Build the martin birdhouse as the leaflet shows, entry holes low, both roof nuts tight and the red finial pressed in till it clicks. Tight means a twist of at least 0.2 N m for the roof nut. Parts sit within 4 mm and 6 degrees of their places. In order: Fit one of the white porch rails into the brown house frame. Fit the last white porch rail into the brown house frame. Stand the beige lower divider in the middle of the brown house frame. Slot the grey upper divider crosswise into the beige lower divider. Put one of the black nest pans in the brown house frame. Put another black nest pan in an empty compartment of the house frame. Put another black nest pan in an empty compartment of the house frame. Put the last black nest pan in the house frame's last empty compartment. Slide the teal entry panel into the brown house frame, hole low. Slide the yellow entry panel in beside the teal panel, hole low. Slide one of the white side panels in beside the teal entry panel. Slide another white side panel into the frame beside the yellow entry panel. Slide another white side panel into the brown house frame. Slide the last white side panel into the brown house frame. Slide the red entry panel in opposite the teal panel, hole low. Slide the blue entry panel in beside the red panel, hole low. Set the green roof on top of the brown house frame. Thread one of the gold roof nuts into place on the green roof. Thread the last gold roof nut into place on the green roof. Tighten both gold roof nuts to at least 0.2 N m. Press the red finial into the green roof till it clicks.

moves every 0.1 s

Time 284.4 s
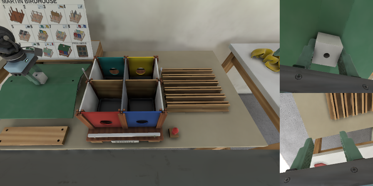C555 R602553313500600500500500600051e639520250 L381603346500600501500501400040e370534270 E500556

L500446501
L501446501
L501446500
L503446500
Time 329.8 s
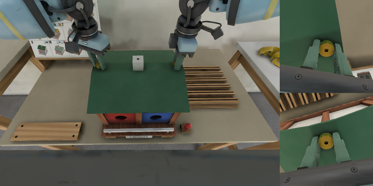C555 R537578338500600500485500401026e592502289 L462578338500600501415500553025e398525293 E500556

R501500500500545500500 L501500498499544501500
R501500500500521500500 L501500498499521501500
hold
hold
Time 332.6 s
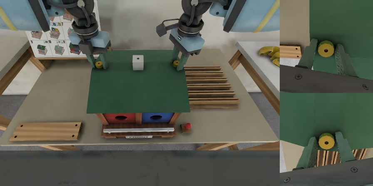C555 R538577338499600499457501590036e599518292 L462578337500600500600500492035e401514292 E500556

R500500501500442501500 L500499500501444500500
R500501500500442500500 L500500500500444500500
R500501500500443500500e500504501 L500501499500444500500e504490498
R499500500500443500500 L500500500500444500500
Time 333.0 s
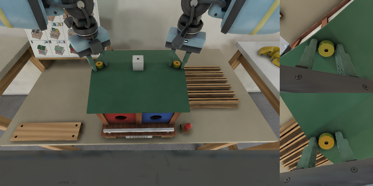C555 R538578338499600499406500534036e599521293 L462578337500600500578500563035e402510291 E500556

R499499500501442500500 L500499499500444500500
R499500500500442500500 L500500499500444500500
R500500500500446500465e500503501 L500500500500448501465e506489498
R500501500500467500500 L500500500500468501500
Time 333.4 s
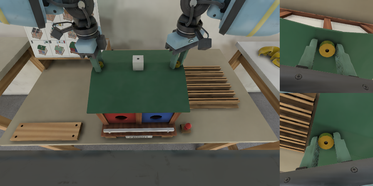C555 R538578338500600499413500451028e599524294 L462578337500600500506500600035e404505290 E500556

R500500500500488500500 L500499500500489500500
hold
R499500500500504500500 L500500499499504500500
R500500500500525500500 L500500499499524500500
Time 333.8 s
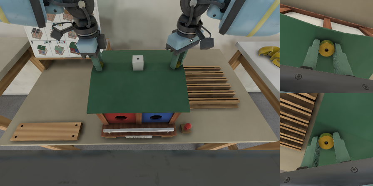C555 R538578338500600499415500448026e599524294 L462578338500600500503500600026e404505290 E500556

R500500500500547500500 L500500499500546500500
R500500500500557500500e500495499 L500500499499555500500
R500500500500558500500 L500500500499557500500
R500500500500558500500e499493499 L500500500499557499500e497508502
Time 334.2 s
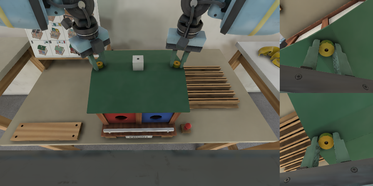C555 R538578338500600499405500530026e599522293 L462578338500600500576500565026e402510291 E500556

R500500500500558500500 L500500500499556499500
R500500500500558500500 L500500501500556500500
R500500500500558500500e499492499 L500500501500557500500
R500500499499558500500 L500500501500556499500
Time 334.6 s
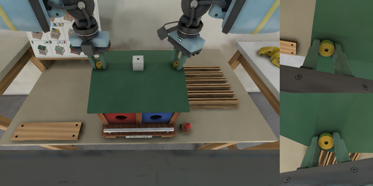C555 R538579338499600500463500593026e599520293 L462579338500600500599500485026e401514292 E500556

R500500499499558500500 L501500501500556499500
R500500499500559500500e499492498 L501500501500557500500
R500500499500559500500 L501500501500557500500e500504501
R499500499500557500500 L502500501499556499500
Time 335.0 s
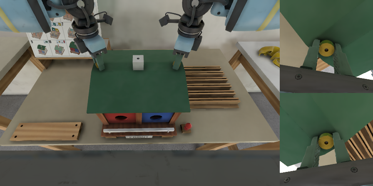C555 R538578338499600500550500587026e599515292 L462578337499600500553500415026e400516292 E500556

R499500499500557500500 L502500501499556499500
R499500500500558501500e498491498 L502500500500556499500
R499500500500559501500 L502500500500557499500
R500500500500558500500e495488498 L503500500499556499500
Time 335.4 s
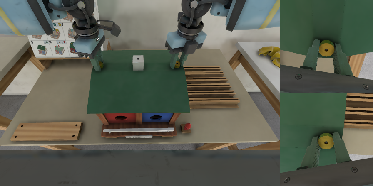C555 R538578338499600501599500516026e598512291 L462578338499600500470500405026e400519293 E500556

R500500500500558500500 L503500499499556499500
R499500500500558501500 L502500499499557499500e500503501
R500500500500558501500 L502500499499557499500
R500500500500558500500e495489497 L502500499499557500500
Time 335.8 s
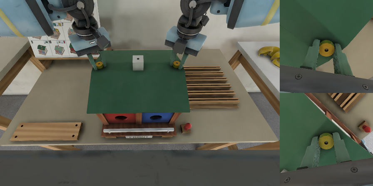C555 R538578338500600501575501434026e596508290 L462578338499600501408500461026e399521293 E500556

R500500500500559500500 L502500498499557500500
R500500500500558500500 L502500498499556500500
R500500500500558500500e492488497 L501500498499556500500e501504500
R500500500500558500500 L501500498499557500500
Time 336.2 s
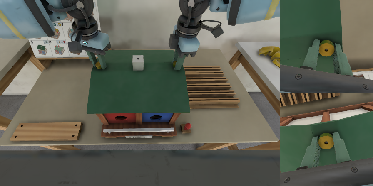C555 R538578338500600500495500400026e592503289 L462578338500600501410499544026e398524293 E500556

R500500500500553500500 L501500498499552500500
R501500500500533500500 L501500498499532500500
R500500500500512500500 L501500498499512500500
hold
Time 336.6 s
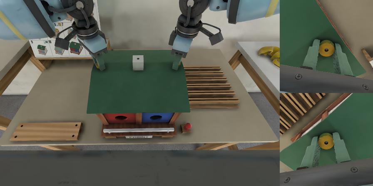C555 R538578338500600500456500410026e590500289 L462578338500600501435499576026e398525294 E500556

hold
R500500500500500500515 L500500498499500500515
R500500500500500500509 L500500498499500500509
hold
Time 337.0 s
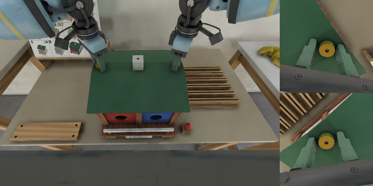C555 R538578338500600500456500410035e590500289 L462578337500600500435500576035e398525294 E500556

L500500500500499500500
R500500500500496500500 L500500500500495500500
R500500500500475500500 L501500500500476500500e502494500
R500500499500453500500 L501500500500455500500
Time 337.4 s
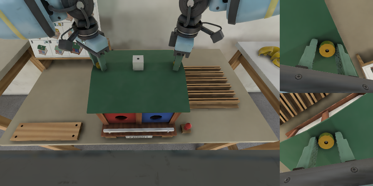C555 R538578338501600500481500402035e591501289 L463578337500600500418500557035e398525294 E500556

R500500499500444500500 L500500500500446500500
R500501500500442500500e507510502 L500501500500443500500
R500500501500441500500 L500500501500443500500
R500500500500442500500 L500500501500444500500e501493499
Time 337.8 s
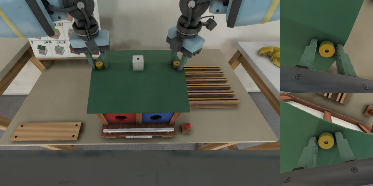C555 R538578338500600500564500423035e594506290 L463578338500600500403500475035e399523293 E500556

R501500500500442500500 L500500500500444501500
R500500499500442500500 L501500500500444501500
R500500500500442500500e504507501 L500500500501444500500
R500500500500442500500 L499500500501443500500
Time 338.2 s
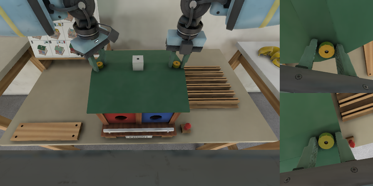C555 R538578338500600501600500501035e597511291 L462579338499600500456500410035e399521293 E500556

R500500500500442501500 L499500500500443500500e501494500
R500500500500442501500 L500500501500443500500
R501500501501441500500 L500499501501443500500e502492499
R500500500501442500500 L500500500500444500500
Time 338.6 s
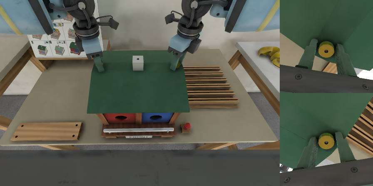C555 R538579338499600500570501572035e598515292 L462579338500600500531500405035e400518293 E500556

R500500500500442500500 L500500499500444500500
R500500500500442500500 L500500500500444500500e502491498
R500500501500442500500e501506501 L500500500500444500500
R500500500500442500500 L500500500500444501500
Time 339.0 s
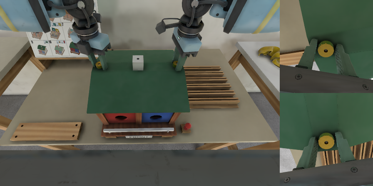C555 R538578338498600499477500597035e599519293 L462579338500600500596500471035e400515292 E500556

R499499500500442500500 L500499500500444501500
R500502500500442500500e499505502 L499501500500444500500
R500500501501441500500 L499500500501443500500
R500500500501442500500 L499500499500444501500
